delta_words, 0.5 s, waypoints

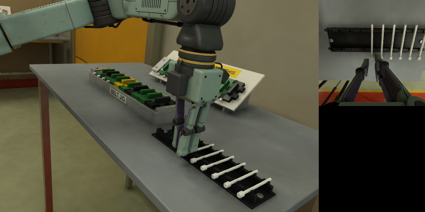R 70 220 429, 0 100 0, 59 0 -80, 16. Base. Camera 269, 4 34 94, 99 -11 0

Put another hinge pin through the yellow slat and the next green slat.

R down 18 tipaway 0 B500500500
